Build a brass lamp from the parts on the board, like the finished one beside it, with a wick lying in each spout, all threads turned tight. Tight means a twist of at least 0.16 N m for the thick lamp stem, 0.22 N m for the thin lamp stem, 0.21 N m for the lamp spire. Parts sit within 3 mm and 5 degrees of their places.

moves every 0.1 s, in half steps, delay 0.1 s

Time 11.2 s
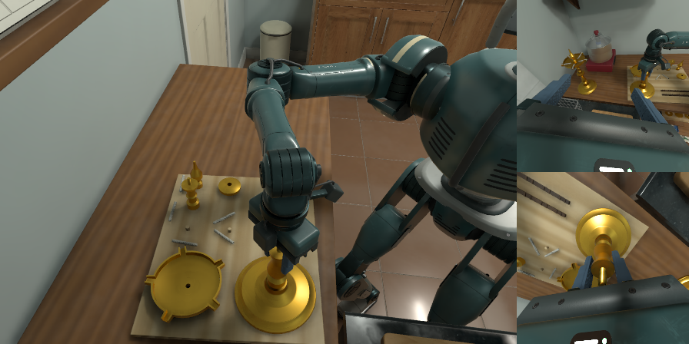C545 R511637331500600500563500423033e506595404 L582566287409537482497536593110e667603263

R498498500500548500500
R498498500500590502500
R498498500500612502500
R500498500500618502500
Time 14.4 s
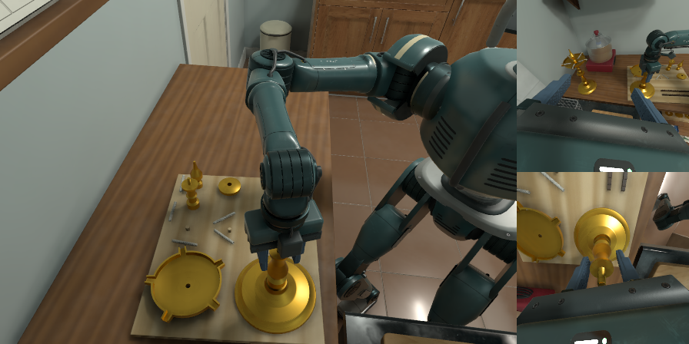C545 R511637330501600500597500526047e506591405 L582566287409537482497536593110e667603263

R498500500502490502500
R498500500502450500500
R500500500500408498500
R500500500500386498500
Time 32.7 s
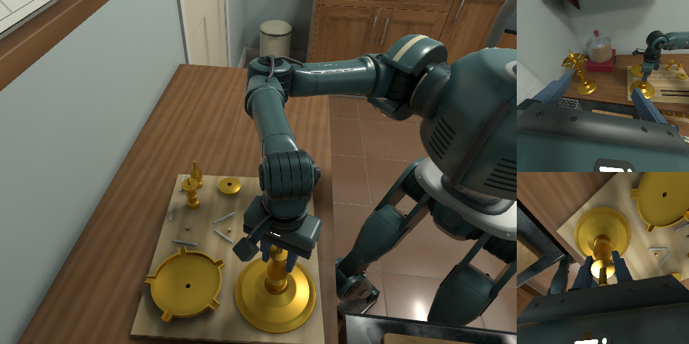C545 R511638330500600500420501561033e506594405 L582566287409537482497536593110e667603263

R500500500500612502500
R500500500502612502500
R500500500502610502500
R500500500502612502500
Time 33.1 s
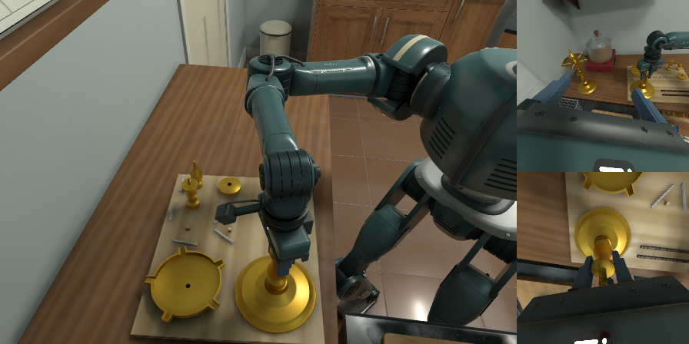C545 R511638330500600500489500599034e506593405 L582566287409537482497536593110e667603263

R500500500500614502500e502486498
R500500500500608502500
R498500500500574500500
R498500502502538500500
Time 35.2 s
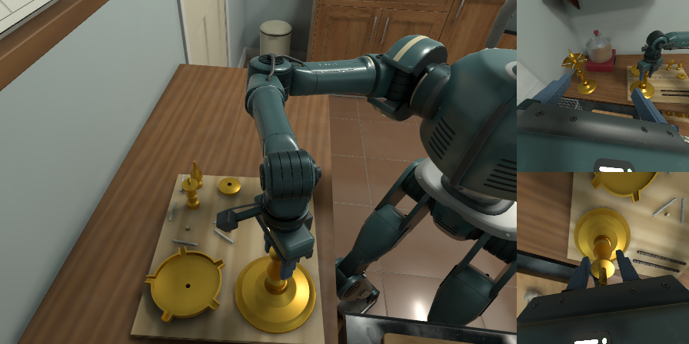C545 R511638331500600500438500578047e506594405 L582566287409537482497536593110e667603263

R500500500500382500500
R500500500500382500500
R500500500500382498500
R500502500502382498500
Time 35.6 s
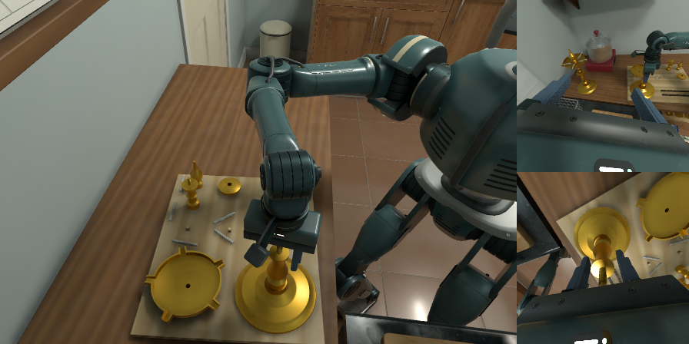C545 R511638331500600500400500502047e506595405 L582566287409537482497536593110e667603263

R500502500500382498500
R500500500500380498500
R500498500500380498500
R500500498500408500500
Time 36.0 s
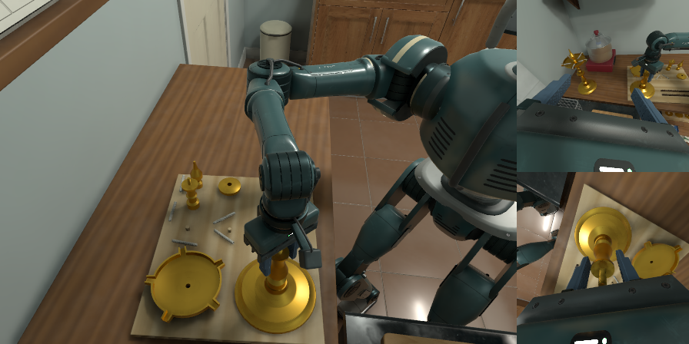C545 R511638331500600500434500425047e506596404 L582566287409537482497536593110e667603263

R500500498500454500500
hold
hold
R500500500500502500460
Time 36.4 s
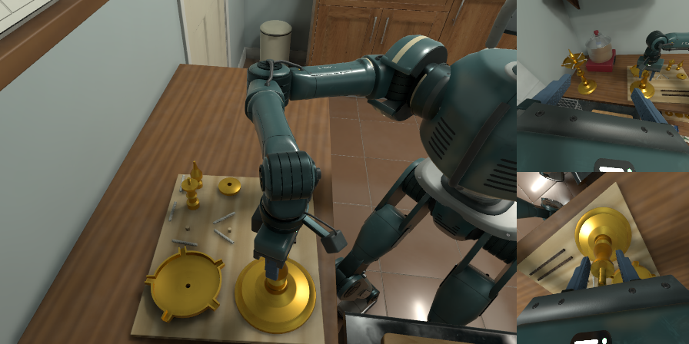C545 R511638330500600500460500408047e506596404 L582566287409537482497536593110e667603263

R500500500500500500460
R500500500500500500460
R500500500500500500466
R500500500500508500500
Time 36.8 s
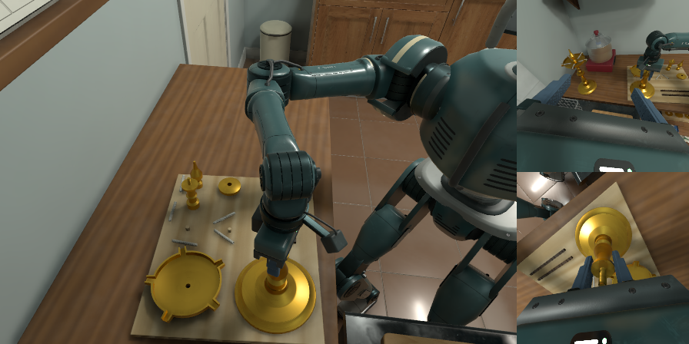C545 R511638331500600500460500408034e506596404 L582566287409537482497536593110e667603263

R500500500500548500500
R500500500500592502500e500492502
R500500500500614502500
R500500502500618502500
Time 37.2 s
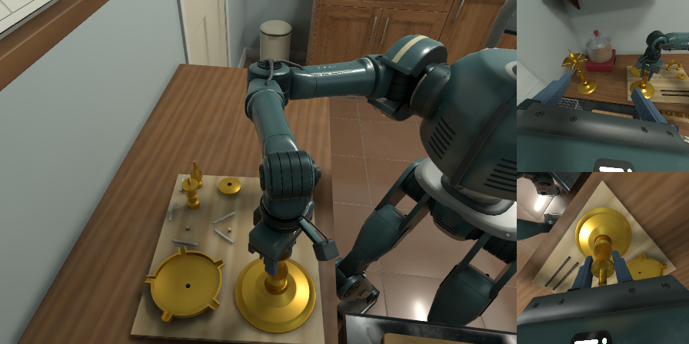C545 R511638330500600500425500434034e506595404 L582566287409537482497536593110e667603263

R500500502500618500500
R500500502500618500500
R500500502500620502500
R500500500500620502500
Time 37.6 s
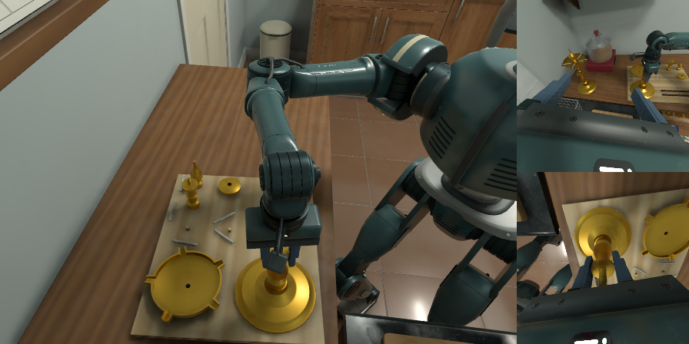C545 R511638331500600500401500513034e506595405 L582566287409537482497536593110e667603263

R500500500500618502500
R500500500500620502500e502488498
R500500500500620502500
R498500500500620502500
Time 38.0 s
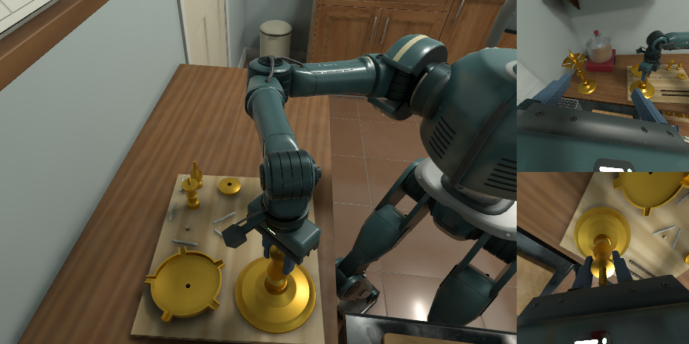C545 R511638331500600500445500584034e506593405 L582566287409537482497536593110e666604262

R498500500500618502500
R500500500500620502500
R498500502502620502500
R500500502502612500500
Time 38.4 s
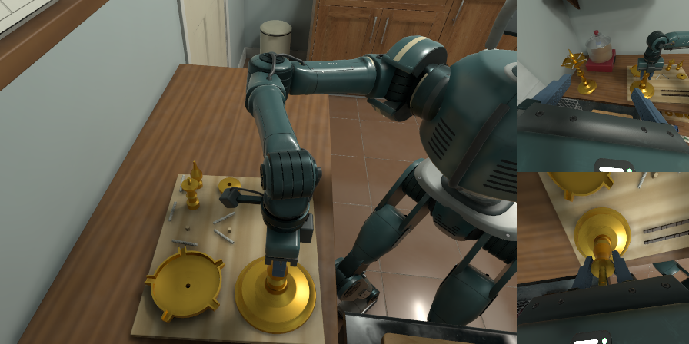C545 R511638330500600499528501596034e506592405 L582566287409537483497536593110e666604262

R500500502502578500500
R500500500500538500500
hold
hold
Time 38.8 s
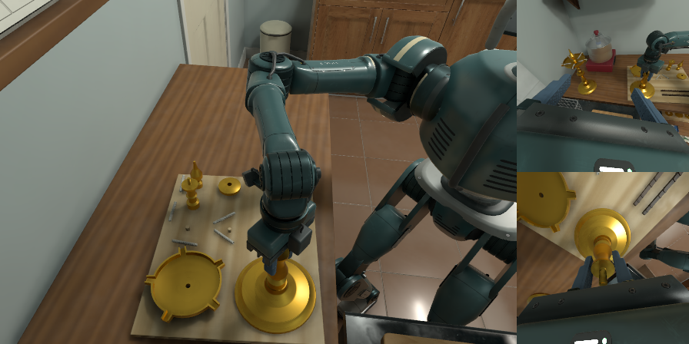C545 R511638330500600500568500573034e506592405 L582566287409537482497536593110e666604262

hold
R500500502500502500513
hold
hold
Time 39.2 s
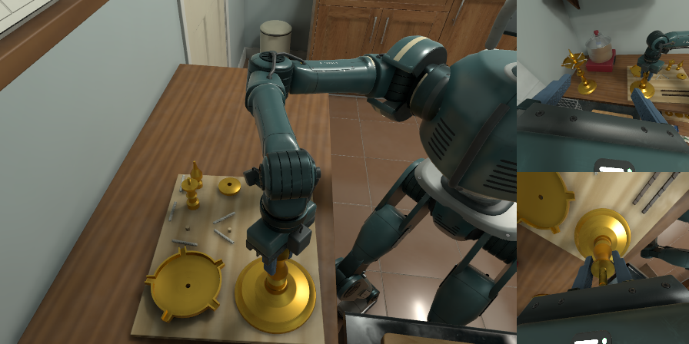C545 R511638331500600500569500573042e506592405 L582566287409537482497536593110e666604262

hold
hold
hold
R492496508500500500527
R480490518
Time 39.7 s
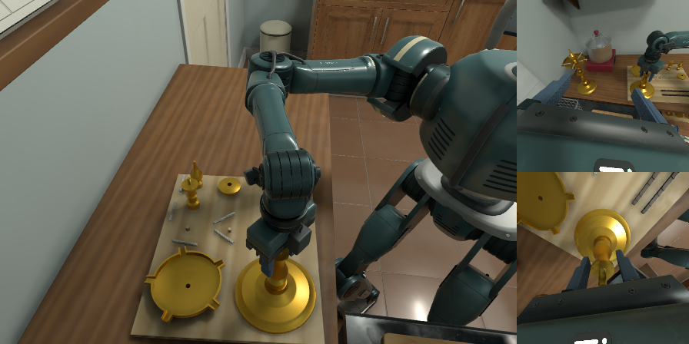C545 R510638331500600500569500573055e506592406 L582566287409537482497536593110e666604262

R468486532502500502500
R461486546504498504500
R463498566510494510500
R469510586516492516500
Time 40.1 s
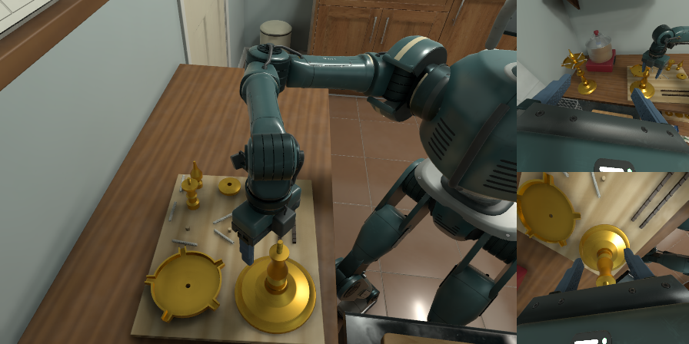C545 R503636341496600503567500574074e504591414 L582566287409537483497536593110e666604262

R471518598520490522500
R471520602520488524500
R471520604520486526500
R471520602520486526500e501494568
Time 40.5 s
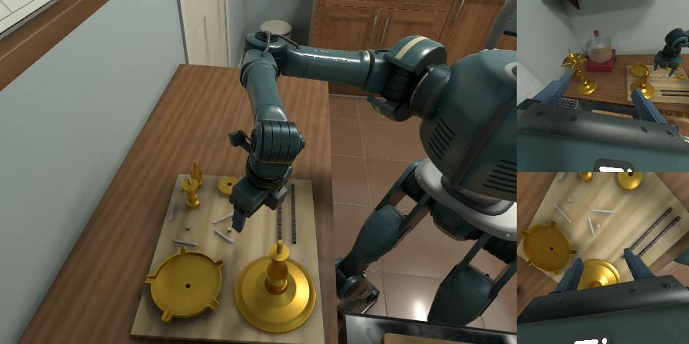C545 R497640362478596516561501579074e503591428 L582566287409537483497536593110e666604262

R471520602522488526500
R471520602520488526500
R471522602518488526500
R471522596518488526500
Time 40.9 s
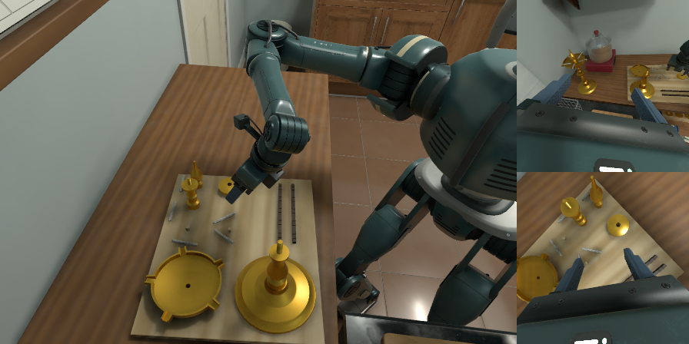C545 R491645385458587526553501585074e504592444 L582566287409537482497536593110e667604263

R479528576514490522500
R485532554510494516500
R492522530
R498508510502500502500
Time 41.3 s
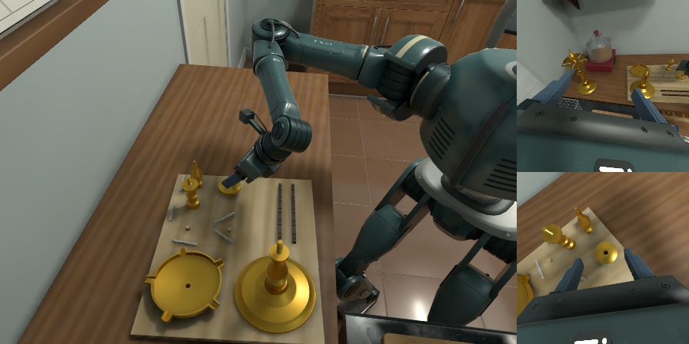C545 R487650397446579530549500587074e507595454 L582566287409537482497536593110e667604262

R500502500
hold
R498502500
R490512506
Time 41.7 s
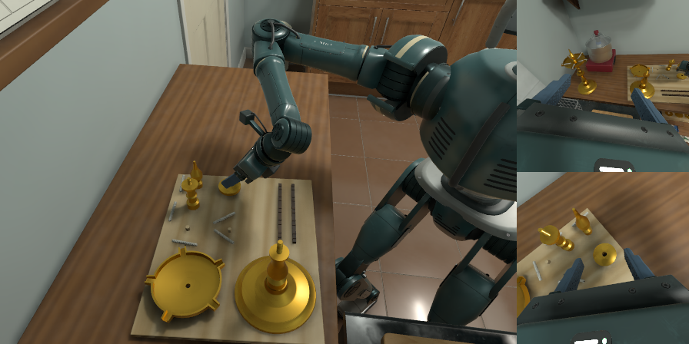C545 R487651397446579530549500587074e507596454 L582566287409537482497536593110e667603262

R482526510
R478540512
R478544512
R484542508
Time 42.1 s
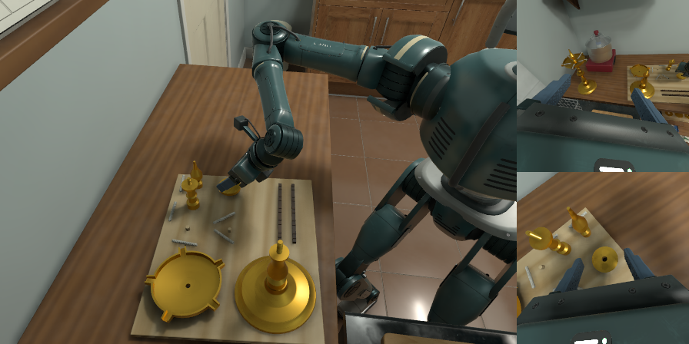C545 R483658399446579530549500587074e507598455 L582566287409537482497536593110e667603263

R494534504e498504496
R498524502 Le498500500
R500518500
hold
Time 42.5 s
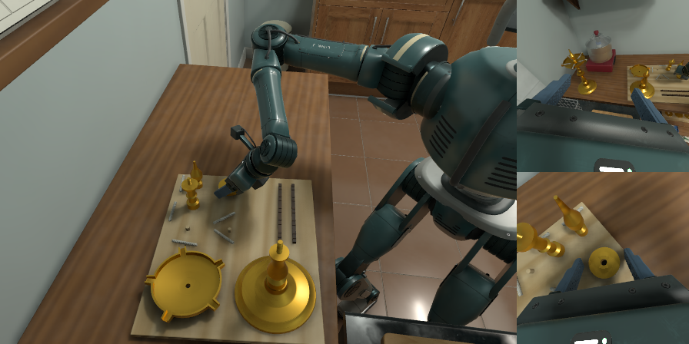C545 R482664400446579530549500587074e507600455 L582566287409537482497536593110e666604262

hold
hold
hold
R500500500500498500460
R500500500500498500460
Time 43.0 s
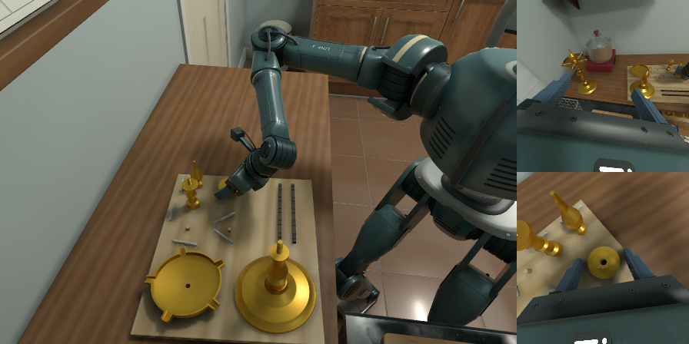C545 R482664400446579530549500587069e507600455 L582566287409537482497536593110e666604262

R500500500500500500460
R500500500500500500460
R500500500500500500490
R500500500500500500490
R500500500500500500490
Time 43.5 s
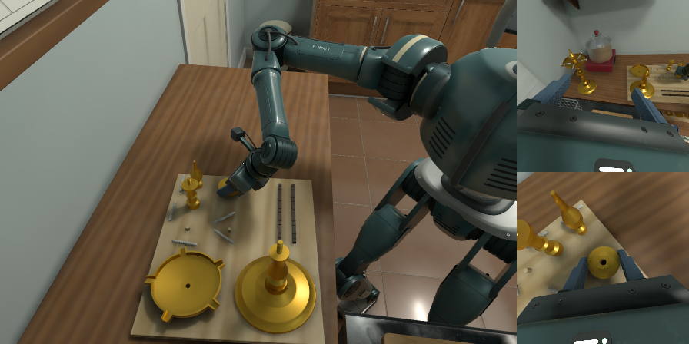C545 R482664400446579530548500588055e507600455 L582566287409537482497536593110e666604262

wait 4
R500484500
R502468496500498500500
R512452476500484500500
R525444454500468500500e498474490
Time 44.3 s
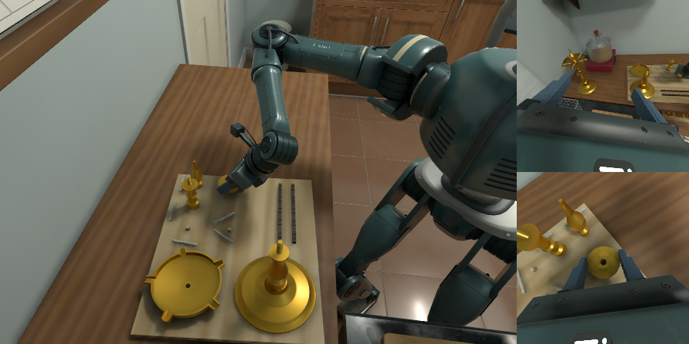C545 R483659398445579527544500590055e507599456 L582566287409537482497536593110e666604262

R537440432500454500500e496472482
R547440419500444500500e494472476 Le500500502
R551442415500440500500e494472474
R551440411500438500500e494468472
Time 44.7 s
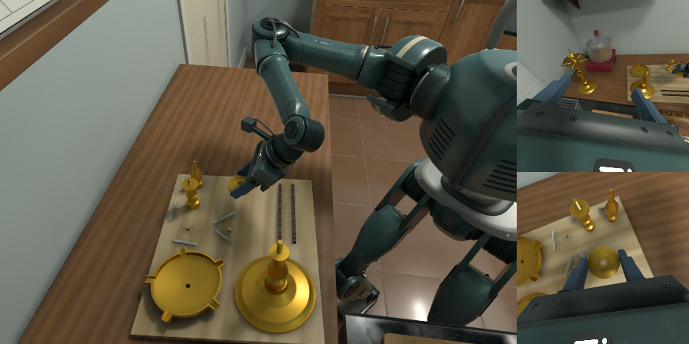C545 R492646382438579504507500600055e506592451 L582566287409537482497536593110e666603262

R553442411500436500500e496470474
R555440411500436500500e498470470
R557440411500438498500e498468470
R559442411500438498500e498472470
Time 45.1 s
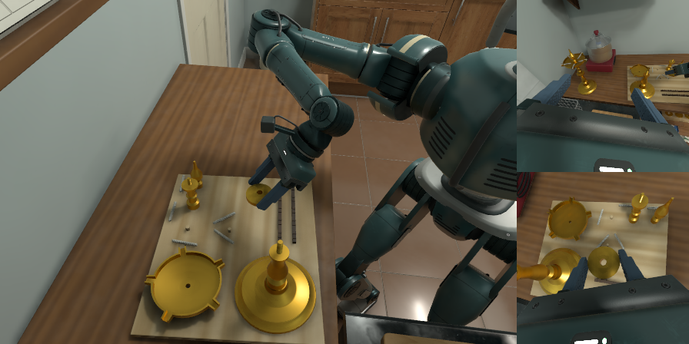C545 R504633363443579476461499592055e505586444 L582566287409537482497536593110e666604262

R557442413498438500500e500474470
R557442415498438500500e500476472
R551448427498446498500e502478472
R541458441500456498500
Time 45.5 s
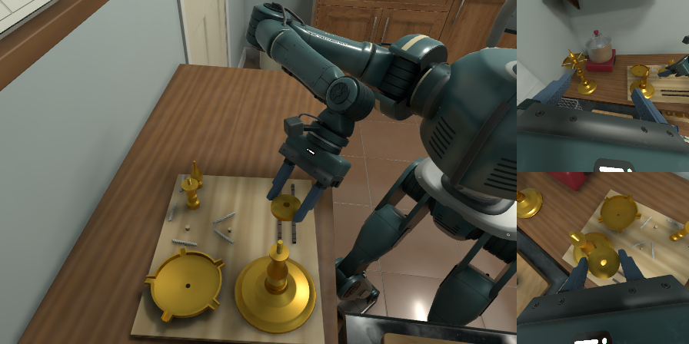C545 R516622345459579454425500566055e505580438 L582566287409537482497536593110e667603263

R522476466500476500500
hold
hold
R498498502498500500500
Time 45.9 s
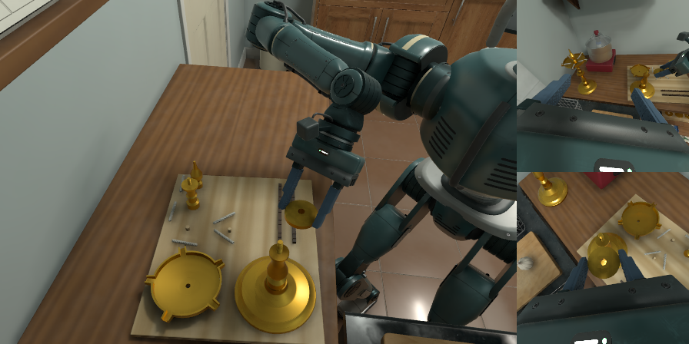C545 R519619341464579450418500558055e505579435 L582566287409537482497536593110e667603263

hold
hold
R490500484
R476500468
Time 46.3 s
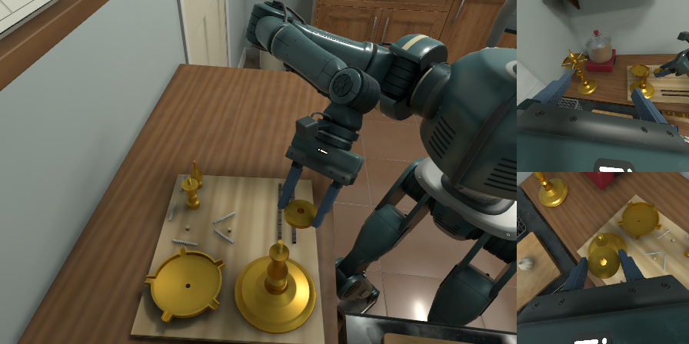C545 R518618340465579449418500557055e505580435 L582566287409537482497536593110e667603263

R469498456
R467498456
R474500464
R482502476
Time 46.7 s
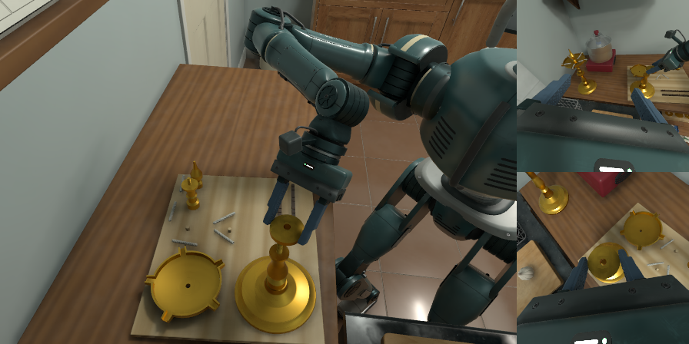C545 R511619331465579450418500558055e505580428 L582566287409537482497536593110e667603263

R490508488
R498514496
R502516500
R502516500
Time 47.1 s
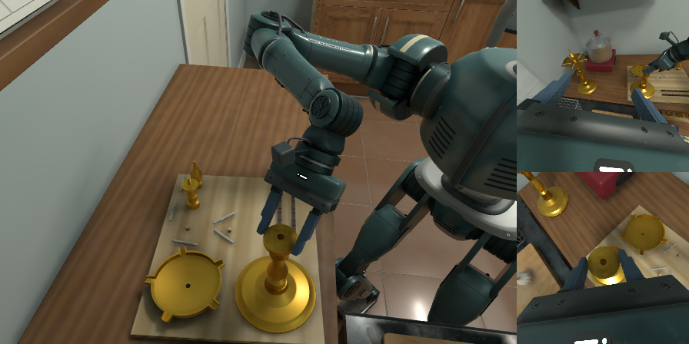C545 R510621329465579449418500558055e504582427 L582566287409537482497536593110e667603263

R500516500e500500500
R500518502
R500516502
R500516500
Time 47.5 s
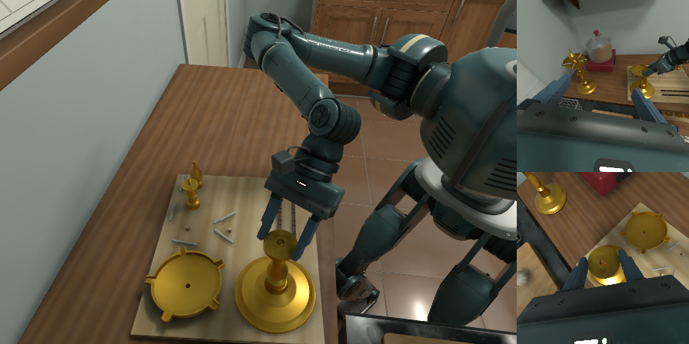C545 R510625329465579449418500558055e504583427 L582566287409537482497536593110e667603263

R500514500
R502512500
hold
hold
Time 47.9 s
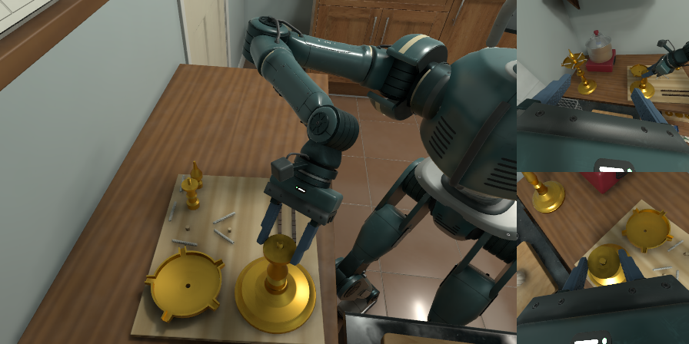C545 R510628329464578449418500558055e504584427 L582566287409537482497536593110e667603263

hold
R500502500502500500513
hold
hold
hold
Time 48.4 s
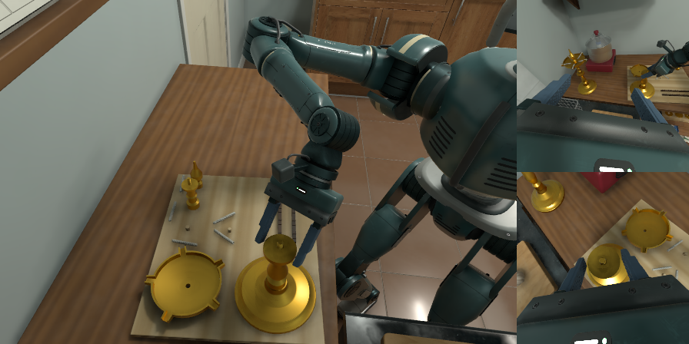C545 R510628329464579450418499558068e504584427 L582566287409537482497536593110e667603263

hold
hold
R504488506
R508476514
R512460522
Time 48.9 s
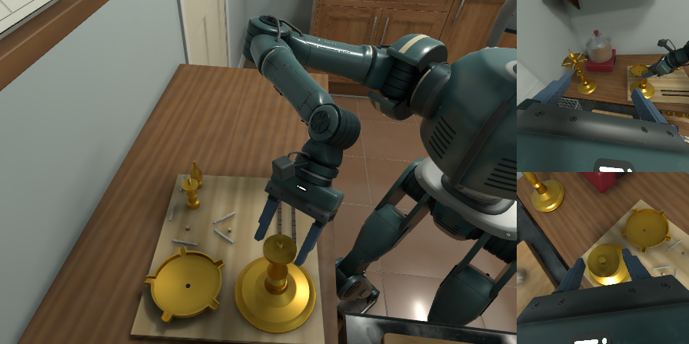C545 R511625330464579450418500558068e504583428 L582566287409537482497536593110e667603263

R508456532502496498500
R483476548510488492500
R455502561518482488500
R435520569522478486500
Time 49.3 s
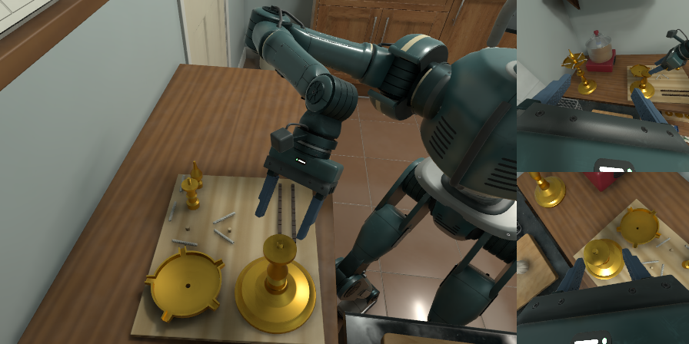C545 R508620340472584453414500551068e505583438 L582566287409537483497536593110e667603263

R429524571524474486500
R427526571526472488500e507514546
R427526571526474490500
R427524573526474492500
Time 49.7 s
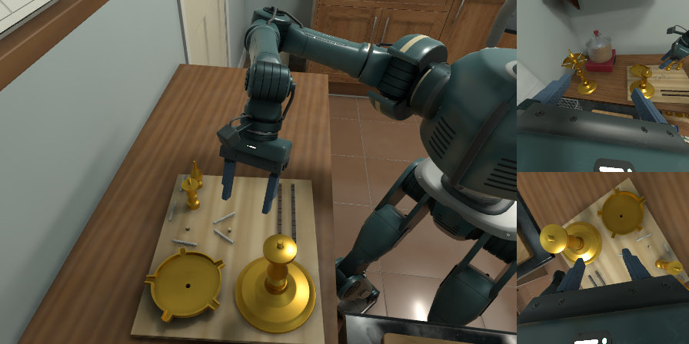C545 R492626355488593465406500534068e506587448 L582566287409537482497536593110e666604262

R427524573528474492500
R425524573528472494500
R425526573528474494500
R425526575528474496500
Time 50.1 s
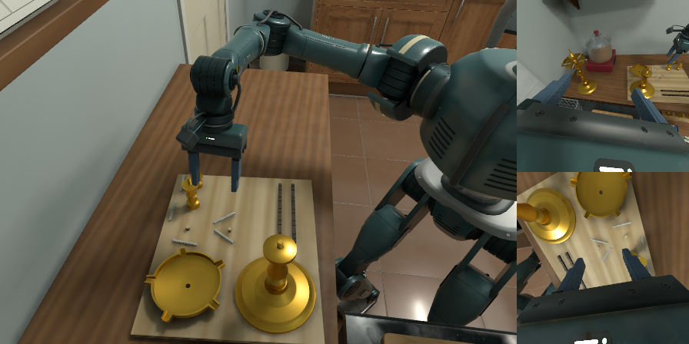C545 R476631371498598483401501515068e506589449 L582566287409537482497536593110e666604262

R427528571528474498500
R439532557522478500500
R457534541516484500500
R478524524510492502500
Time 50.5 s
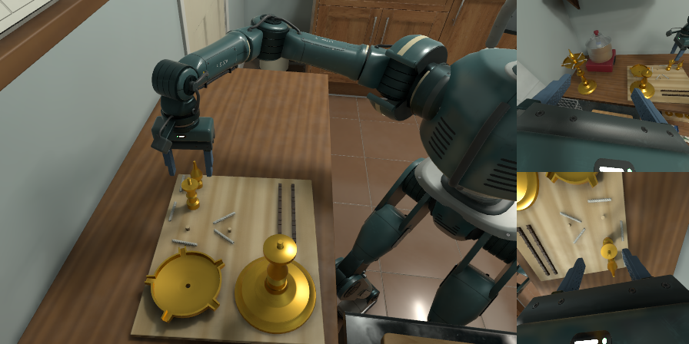C545 R464638384501600498400501499068e505591446 L582566287409537482497536593110e666604262

hold
hold
hold
R500518496500500500488e502498502
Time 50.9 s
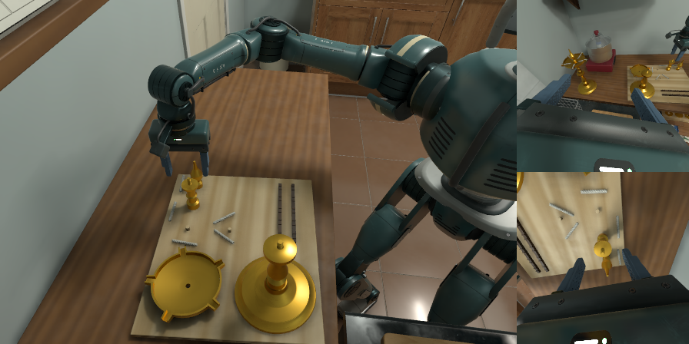C545 R463639385500600500400500498068e505591446 L582566287409537482497536593110e666604262

R500536496
R500550496
R500558498
R500552500
